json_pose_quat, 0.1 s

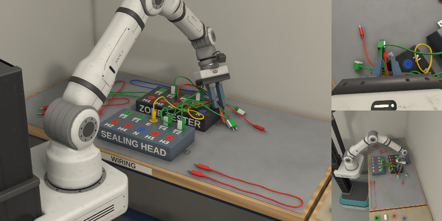R 637 -20 66, -12 -46 -88, -97 24 1, 21. Base. Camera -632 -1001 805, 65 63 -43, 70 -71 2
{"arm": {"position": [0.637, -0.020, 0.066], "rotation": [0.196, 0.597, -0.763, 0.150], "gripper": 0.021}, "base": [0.000, 0.000, 0.000]}

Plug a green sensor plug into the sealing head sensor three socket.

{"arm": {"position": [0.637, -0.020, 0.064], "rotation": [0.198, 0.597, -0.763, 0.148], "gripper": 0.001}}
